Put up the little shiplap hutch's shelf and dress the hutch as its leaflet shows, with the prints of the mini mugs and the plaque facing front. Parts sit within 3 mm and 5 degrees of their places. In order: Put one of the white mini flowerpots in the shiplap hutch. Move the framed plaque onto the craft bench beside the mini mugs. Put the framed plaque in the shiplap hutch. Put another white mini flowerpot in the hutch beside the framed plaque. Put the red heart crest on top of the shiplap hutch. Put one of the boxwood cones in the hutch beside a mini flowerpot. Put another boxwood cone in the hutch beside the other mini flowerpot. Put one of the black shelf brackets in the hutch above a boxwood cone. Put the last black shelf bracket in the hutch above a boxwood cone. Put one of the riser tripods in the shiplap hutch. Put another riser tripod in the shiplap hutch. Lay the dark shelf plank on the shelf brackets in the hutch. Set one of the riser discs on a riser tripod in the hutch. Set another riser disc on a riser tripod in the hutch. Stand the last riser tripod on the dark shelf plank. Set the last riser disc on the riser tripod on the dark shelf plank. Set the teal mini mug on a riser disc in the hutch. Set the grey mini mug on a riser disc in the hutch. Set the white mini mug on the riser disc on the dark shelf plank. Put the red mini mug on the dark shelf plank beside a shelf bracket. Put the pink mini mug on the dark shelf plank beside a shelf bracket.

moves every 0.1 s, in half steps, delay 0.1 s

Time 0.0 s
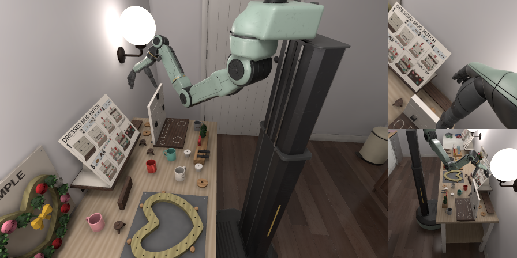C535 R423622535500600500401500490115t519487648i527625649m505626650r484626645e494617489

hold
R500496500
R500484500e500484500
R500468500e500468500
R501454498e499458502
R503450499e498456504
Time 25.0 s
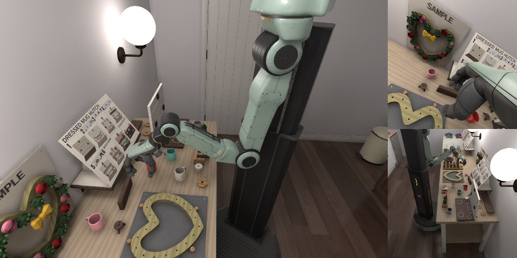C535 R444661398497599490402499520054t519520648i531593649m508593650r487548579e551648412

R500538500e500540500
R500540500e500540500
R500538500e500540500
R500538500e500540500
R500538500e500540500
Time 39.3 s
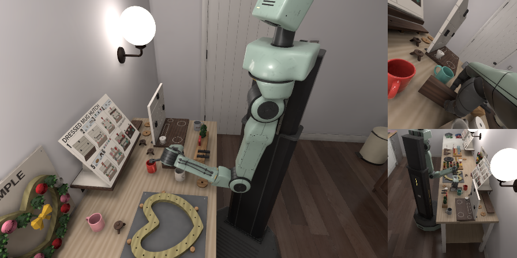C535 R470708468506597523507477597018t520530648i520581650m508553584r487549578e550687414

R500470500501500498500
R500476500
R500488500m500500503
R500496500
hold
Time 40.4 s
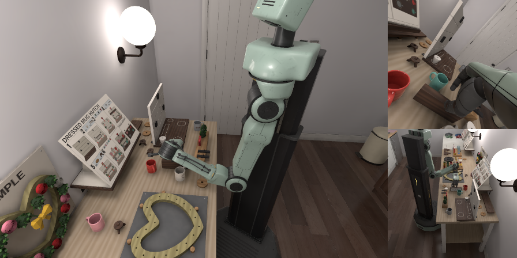C535 R469698469507597523507477597018t520530648i521582650m508552589r487548580e543686415

R460444526
R456446529
R460460526500502500500
R469478519
R479496512
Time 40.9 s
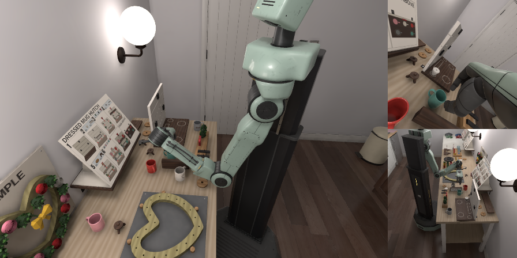C535 R458684476507597523508477597018t520530648i521582650m508552589r487548580e527681419

R488506508
R497508503
R500502500
hold
hold
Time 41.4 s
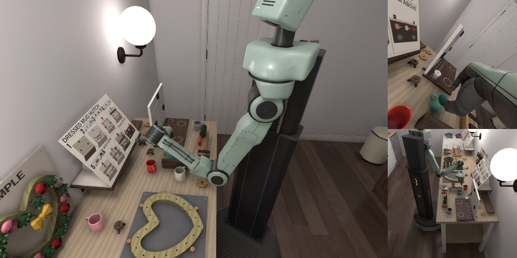C535 R456685477507597523508477597018t520530648i521582650m508552589r487548580e526681420

R502500501 B499500501
B496500503
B490500505
B484500507
R501500503 B478500510
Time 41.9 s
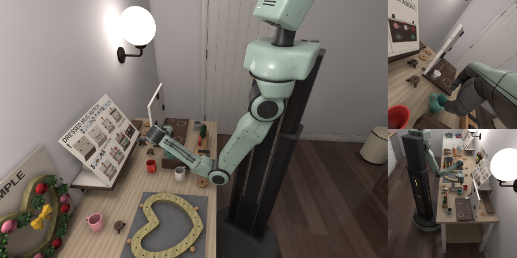C535 R458685479507597523507476597018t520530648i521582650m508552589r487548580e529681423

B473500513
B467499516
B462499518
B458499518
B454499520
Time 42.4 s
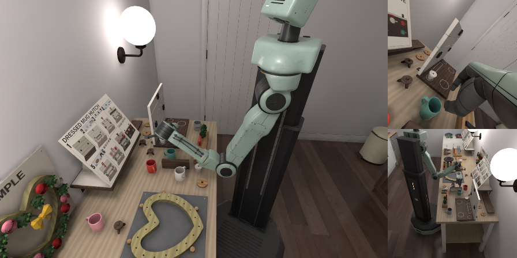C535 R464685487505597523501476597018t520530648i521582650m508552589r487548580e537681432

R500500500 B450499523
B447499524
B443499526
B440498527
B439498528
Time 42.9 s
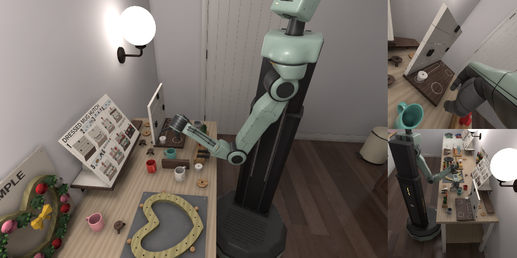C535 R475685501503597524492476597018t520530648i521582650m508552589r487548580e552681454

B438498527
B437498528
B436498528
B437498528
B437498528
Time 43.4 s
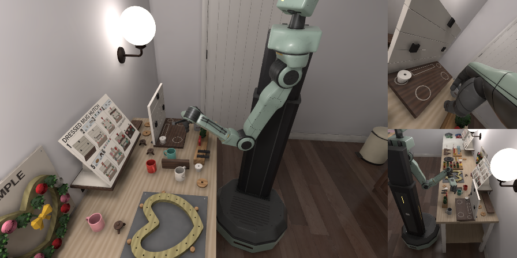C535 R487685522500597524480477595018t520530648i521582650m508552589r487548580e570681487

B438498527
B441499526
B443499525
B446499525
B450499524
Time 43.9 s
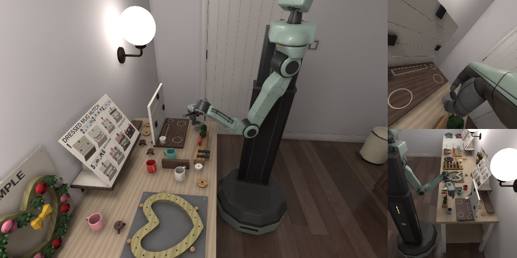C535 R495685541498597524470477593018t520530648i521582650m508552589r487548580e582681514

B453499522
B457499519
B462499517
R500500500 B467499515
B472499512
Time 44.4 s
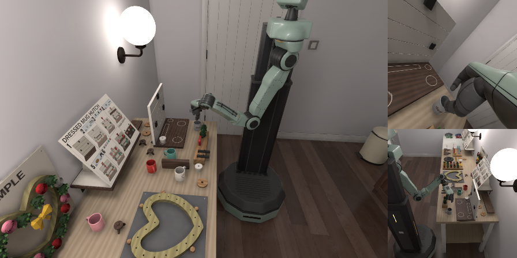C535 R500685554496597523463477590018t520530648i521582650m508552589r487548580e588681534

B478500509
B483500506
B489500506
B495500504
B496500498
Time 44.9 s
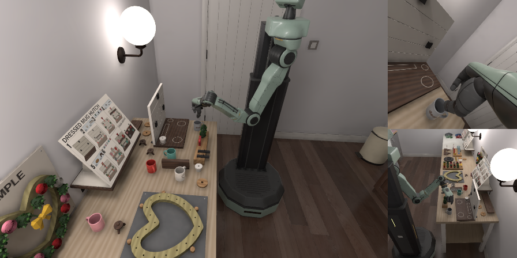C535 R501685560495597523461477589018t520530648i521582650m508552589r487548580e590681542

B490500488
B481500475
R500500509 B473501463
B466501453
B460502447
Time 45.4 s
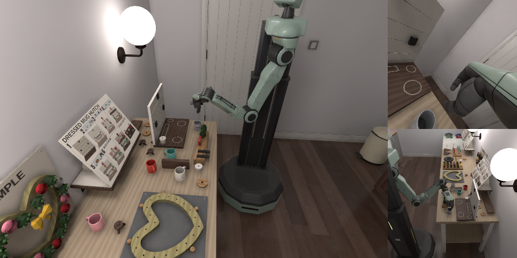C535 R502685580497597524469476592018t520530648i521582650m508552589r487548580e589681552

B456502442
R501498503 B455502441
B456502441
B458502443
B461502449
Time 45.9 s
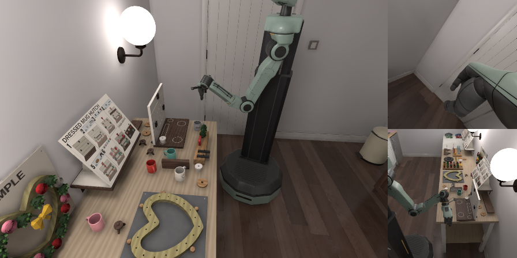C535 R512685631503597524490477597018t520530648i521582650m508552589r487548580e591681584

B467502457
B475501467
R500500496 B484501479
R499500493 B493501490
B504501493
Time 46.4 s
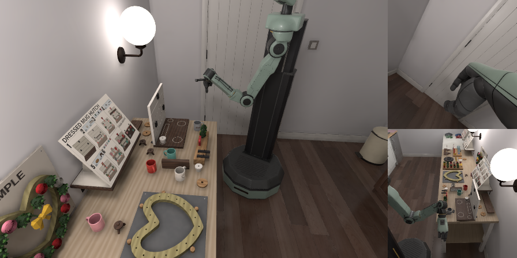C535 R524685660506597523503477597018t520530648i521582650m508552589r487548580e596681605

R498500495 B518500482
R497500497 B531500467
B540499456
B544499450
R499500502 B542499452
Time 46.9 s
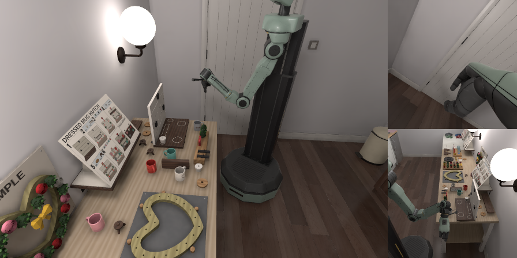C535 R520685660508597522514477596018t520530648i521582650m508552589r487548580e588681599

R503500503 B536499459
B525500471
R502500501 B511500487
hold
hold
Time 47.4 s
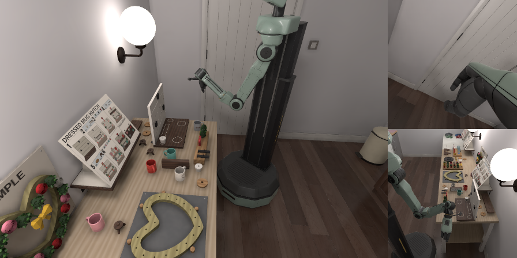C535 R517685661511597521524476594018t520530648i521582650m508552589r487548580e577681593

hold
R497500497
hold
hold
hold
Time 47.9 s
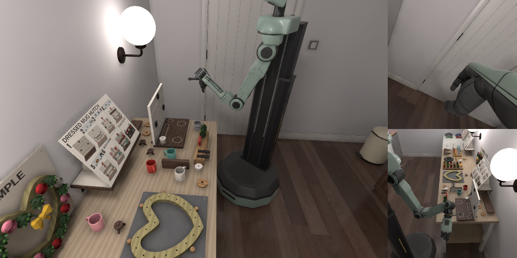C535 R518685661511597521524477594018t520530648i521582650m508552589r487548580e577681593

hold
hold
R499498497500492500500t500498500i499502500
R501494498500484500500
R501492492500476500500
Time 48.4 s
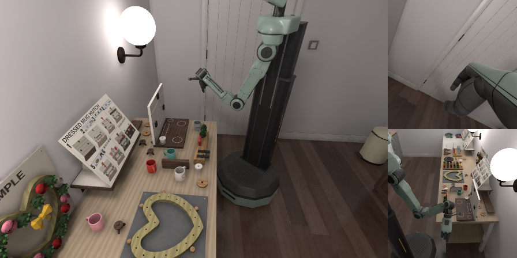C535 R517685661509597522518477596020t520529648i520584650m508552589r487548580e579682592

R498490484499470502500
R497492477499466502500
R494492471499464502500
R493494462500464500500
R492496455500464500500
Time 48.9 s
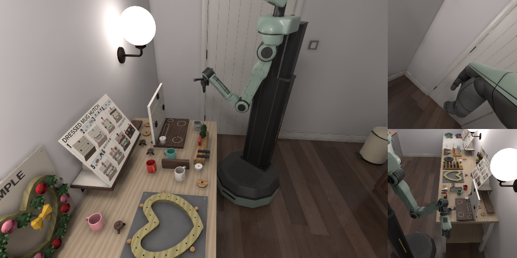C535 R516683655502597523490477597021t520529648i520584650m508552589r487548580e586684589

R489498447497462501500
R486498439497462501500
R486500434499464502500
R485502427497464501500
R483502422497462501500
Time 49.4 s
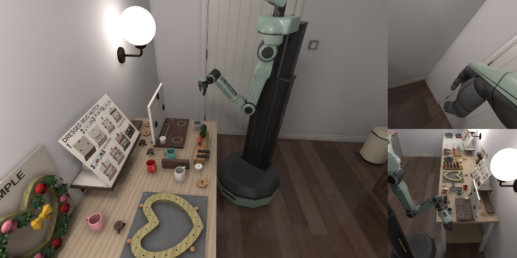C535 R512682636493597521453478586021t520528648i520584650m508552589r487548580e599687583

R482504419497462501500
R480504414497462501500
R478506409498462499500
R478506404498464499500
R477508402496464500500
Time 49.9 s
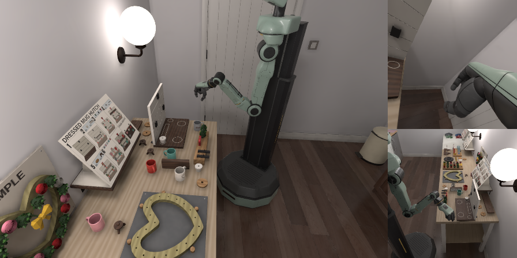C535 R506683611487598518426478563021t520529648i520584650m508552589r487548580e606687581

R476508399496462500500
R476508399496462498500
R476510397496464498500
R475510396496464500500
R475510396497464501500
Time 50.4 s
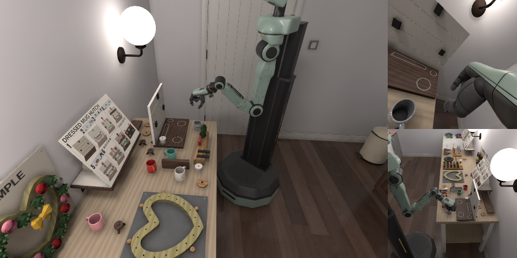C535 R499685585483598511409480537021t520528648i520584650m508552589r487548580e606687580

R475510396498464499500
R475510396496464498500
R474510398496466498500
R474512398496466498500
R472512397497464501500
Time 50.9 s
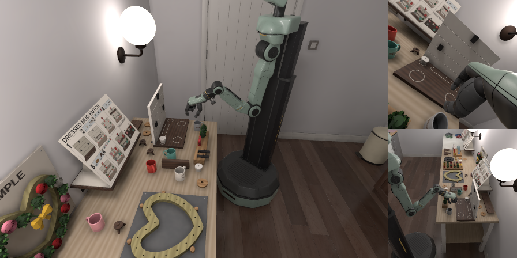C535 R492688556481598504402481505021t520528648i520584650m508552589r487548580e601687578

R474512398497464501500
R474512398496464498500
R472512397496464498500
R472514397498462499500
R473514400498462499500
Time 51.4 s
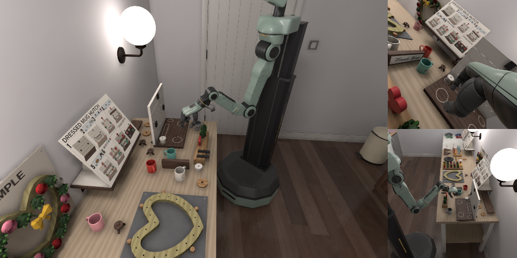C535 R485692527482598497406482471021t520528648i520584650m508552589r487548580e591685572

R475514401496462498500
R475512405496464498500
R475512410498464499500
R477514415498462499500
R478514418498462499500
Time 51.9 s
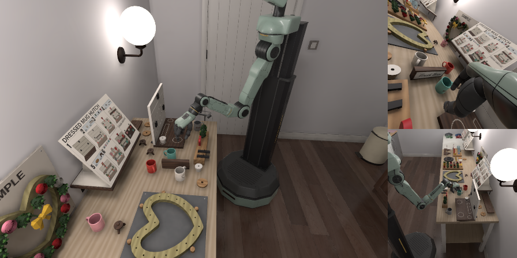C535 R478696498486599491425484436021t520528648i520584650m508552589r487548580e575679562

R479514425498464499500
R481512430498464499500
R481512436498462499500
R482514443498462499500
R483514451498464499500
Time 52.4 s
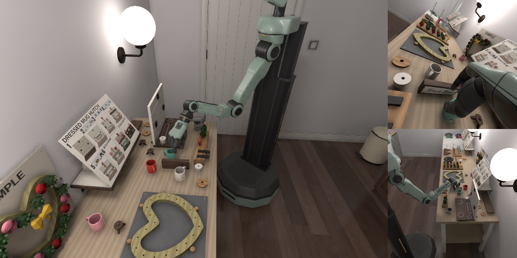C535 R473700478492599487452484414021t520528648i520584650m508552589r487548580e561671554

R485512456498464499500
R488512464498464499500
R490512474498464499500
R492512483500468500500
R493508490501474498500
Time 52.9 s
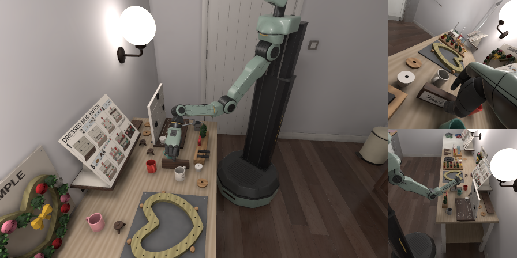C535 R471703469497599484481484403021t520528648i520584650m508552589r487548580e550662549

R498504495501484498500
hold
hold
hold
R500502500500496500500
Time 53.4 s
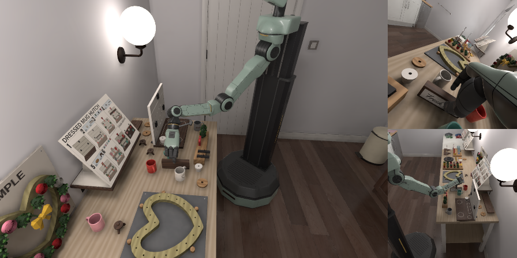C535 R470704468499599485491485402021t520528648i520584650m508552589r487548580e545657547

R498504499500490500500
hold
hold
hold
R502512501
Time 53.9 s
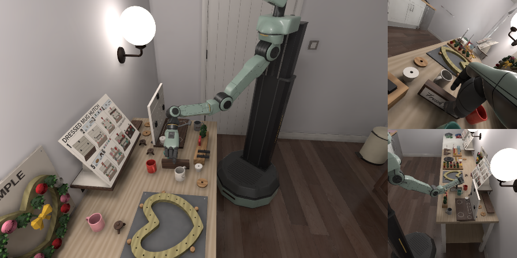C535 R470704468499599485495485401021t520528648i520584650m508552589r487548580e543655546

R502522501498498499500t500502500i500499500
R502522501t500505500i501495500
R499514502
R500508500t500504500
Rt500503500i500496500
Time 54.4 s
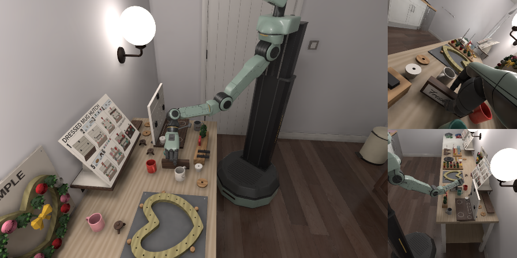C535 R470709468500599484496484401014t520533648i521580650m508552589r487548580e543655547

Rt500503500i500496500
Rt500503500i500496500
Rt499503500i500495500
Rt499504500i500495500
Rt500501500i500501500
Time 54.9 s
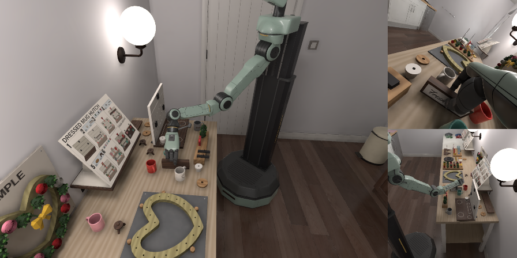C535 R470709468500599484496484401008t519537649i521575651m508552589r487548580e543655547

Rt501505498i501494498m500500499r500500499
Rt501512497i502487496m500500496r500500496
Rt502517495i503482494
R502496501m500500496r500500496
R502482501500502500500t502517495i503483495m500500496r500500497
R499464502499506502500m500500496r500500497
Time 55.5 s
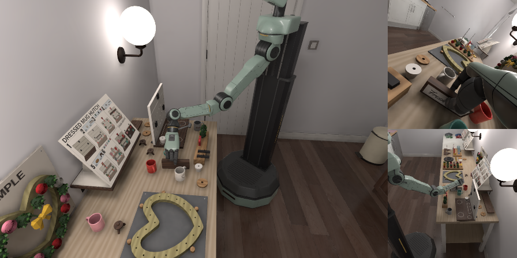C535 R471709468500599484496484401006t520538648i521573650m508553585r487548576e543655547

R500442504499510502500m500500496r500500497
R504424506500512500500m500500496r500501497
R506408511498516499500
R507398519498520499500m500500497r500501497
R510398531498524499500m500501497r500501497
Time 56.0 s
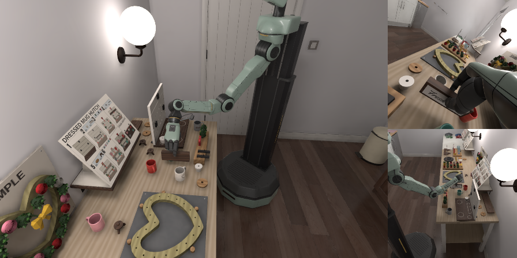C535 R471691470497599483486483403006t520537648i522573650m508553579r487549571e547659548

R513404543497528501500
R515416559497532501500
R515430573498534499500t502518495i502485495m500501499r500502499
R512450585496536498500
R506472593497536501500
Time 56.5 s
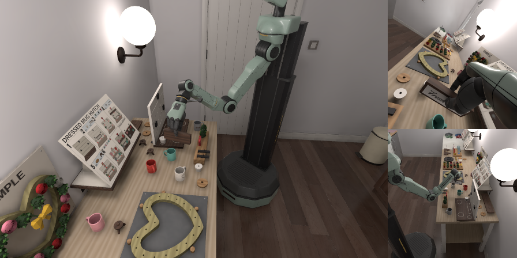C535 R475665486491598481456479413007t520537649i522573650m508554576r487551568e553667556

R499494598499536502500
R494510600497538501500
R488524600497536501500
R481534599499534502500
R474542596499534502500
